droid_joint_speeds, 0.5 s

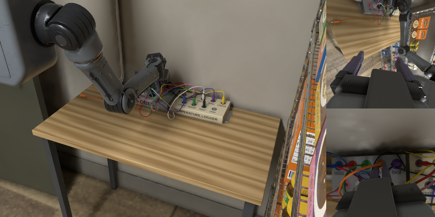R joints 20 7 -1 75 -24 -64 18, 644 -254 73, 49 6 -87, 12 -99 0, 11. L joints 37 63 -23 136 -74 18 138, 351 145 372, 3 -73 -68, -32 -65 69, 94. Torso joints 568. Base. Camera -647 -811 844, 77 33 -54, 39 -92 0

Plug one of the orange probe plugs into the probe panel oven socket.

[-0.02, 0.01, -0.04, -0.03, 0.04, 0.03, 0.00, 1.00, -0.01, 0.01, 0.00, 0.01, 0.00, 0.00, 0.00, 0.00, 0.000, 0.000, 0.000, 0.000]
